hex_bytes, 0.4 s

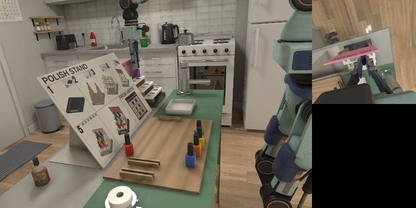R -116 195 1083, 0 100 0, 31 0 95, 14. Base. Camera 376, -3 35 93, 100 8 0

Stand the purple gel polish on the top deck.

8097F3864800800800F11800800800
